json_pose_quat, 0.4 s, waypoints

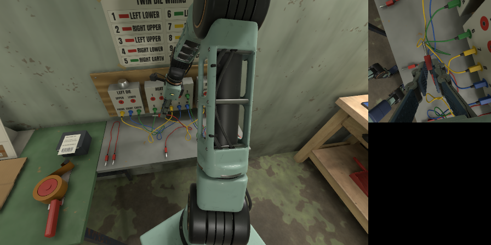R 519 -98 204, 14 27 -95, 90 -43 1, 12. Camera -12 96 749, 58 -34 -74, -50 -87 0
{"arm": {"position": [0.519, -0.098, 0.204], "rotation": [0.077, -0.834, -0.530, -0.135], "gripper": 0.012}}

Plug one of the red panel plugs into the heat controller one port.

{"arm": {"position": [0.535, -0.079, 0.218], "rotation": [0.032, -0.962, -0.222, -0.154], "gripper": 0.000}}
